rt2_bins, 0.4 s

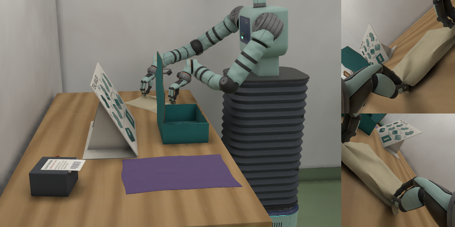R 585 -78 26, 13 12 -99, 73 66 17, 0, tips 16 38 102, 17 49 103, 3 36 104. L 454 63 24, 12 12 -99, -73 -66 -17, 0, tips 18 -36 103, 16 -47 104, 4 -37 105. Base. Camera 678 2081 600, -10 -95 -30, -99 10 0

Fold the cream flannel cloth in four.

0 121 122 132 128 128 128 168 126 98 136 129 146 132 129 152 132 122 122 132 128 128 128 168 126 158 136 129 106 132 127 102 133 128 128 128
